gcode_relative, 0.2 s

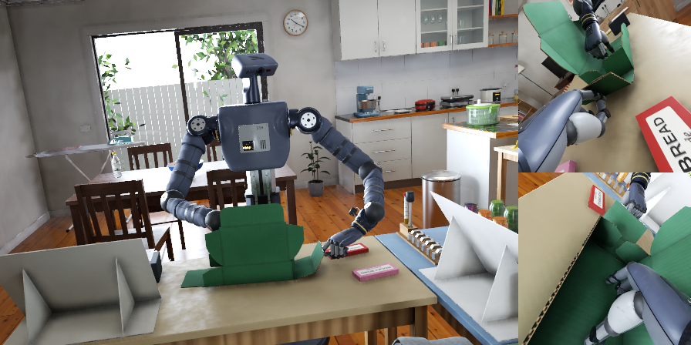R 484 -23 14, 2 1 -100, 7 100 2, 65, tips 13 -9 124, 14 97 126, 7 45 63, -10 43 56, -22 42 51. L 462 262 13, 10 -24 -96, -34 90 -26, 0, tips 32 -78 95, 29 -109 122, 6 -40 64, -10 -37 59, -22 -38 55. Base. Camera 1851 113 659, -98 -6 -21, -4 99 -9

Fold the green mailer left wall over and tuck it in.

T1 G91 G1 X0.0 Y0.0 Z0.0 A0.0 B0.0 C0.0 S49.7
T2 G91 G1 X1.9 Y-11.1 Z16.0 A0.3 B0.3 C-1.9 S0.0
